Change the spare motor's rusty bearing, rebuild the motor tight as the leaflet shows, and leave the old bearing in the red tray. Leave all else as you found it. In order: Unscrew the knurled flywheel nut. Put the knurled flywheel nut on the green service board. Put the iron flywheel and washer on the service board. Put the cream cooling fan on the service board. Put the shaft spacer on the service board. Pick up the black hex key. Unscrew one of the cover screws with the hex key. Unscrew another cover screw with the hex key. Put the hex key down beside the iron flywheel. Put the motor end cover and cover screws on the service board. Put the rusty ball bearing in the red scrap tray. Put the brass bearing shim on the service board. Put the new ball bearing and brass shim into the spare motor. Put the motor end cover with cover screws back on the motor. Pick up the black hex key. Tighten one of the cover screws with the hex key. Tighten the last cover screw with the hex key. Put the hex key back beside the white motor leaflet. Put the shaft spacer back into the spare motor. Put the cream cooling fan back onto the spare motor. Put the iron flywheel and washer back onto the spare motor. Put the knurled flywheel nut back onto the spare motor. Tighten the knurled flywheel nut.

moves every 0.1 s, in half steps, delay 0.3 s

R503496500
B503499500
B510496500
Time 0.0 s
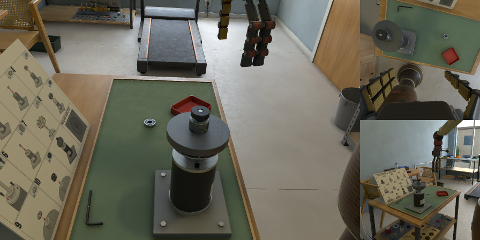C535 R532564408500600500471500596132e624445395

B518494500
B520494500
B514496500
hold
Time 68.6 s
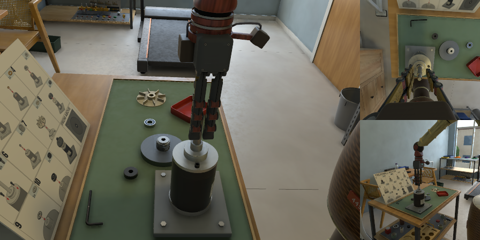C535 R513586370500600500486500599036e601457382

hold
hold
R503494500500500500483
R502496501
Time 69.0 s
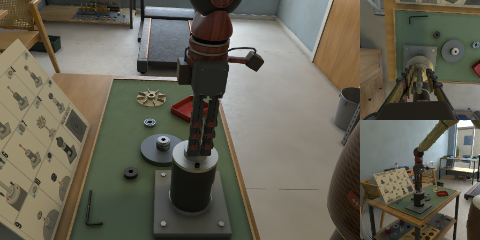C535 R513594370500600500486500599036e596460381

R502498501
hold
hold
hold
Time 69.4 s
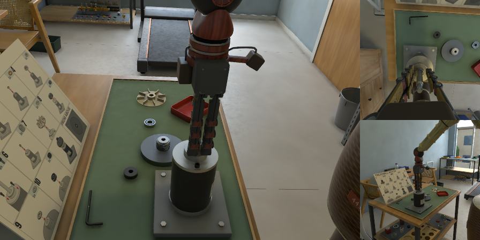C535 R513594370500600501486499599033e596460381

hold
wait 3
R502468501
R502436501
R503412503
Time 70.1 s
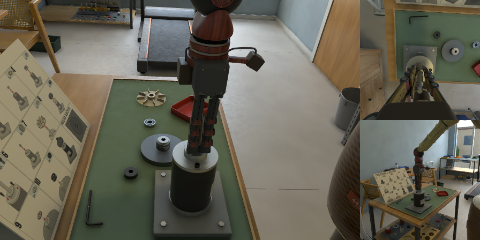C535 R513594370500600500486500599022e596460381

R503408503
R499410504498500499500
R492420509
R474448523500502500500
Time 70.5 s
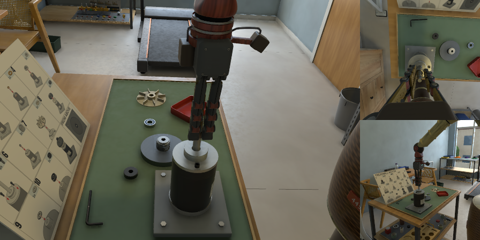C535 R513586370500600500486500599022e601456382

R454484538500506500500
R436530551500508500500
R425562558500508500500
R431586557500510500500
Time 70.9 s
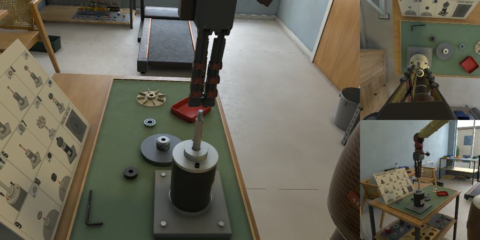C535 R512569371500600500486500599022e605452383

R436594554500510503500
R441598550502510504500
R443596549502510504500
R441598547502510504500
